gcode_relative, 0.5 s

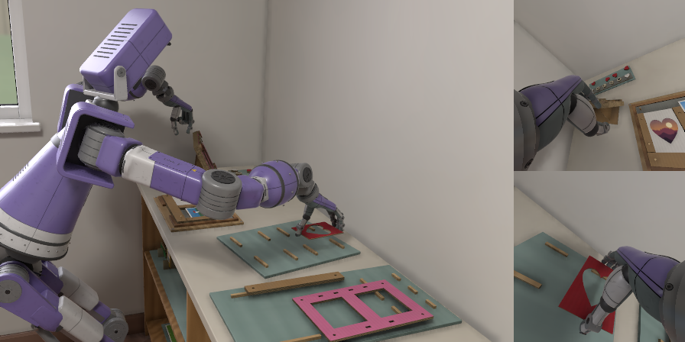R 676 -207 63, 1 6 -100, 99 16 2, 96, tips 16 -22 117, 21 114 119, 4 114 121, -13 113 119. L 397 362 253, 0 0 -100, -94 -34 0, 20, tips 15 -22 124, 15 -72 125, 7 -44 74, -10 -40 66. Base. Camera -13 -1449 661, 35 89 -29, 93 -35 4

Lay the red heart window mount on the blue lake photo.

T1 G91 G1 X-64.5 Y87.7 Z12.3 A0.1 B0.2 C-2.4 S96.0
T2 G91 G1 X0.0 Y0.0 Z0.0 A0.0 B0.0 C0.0 S20.2
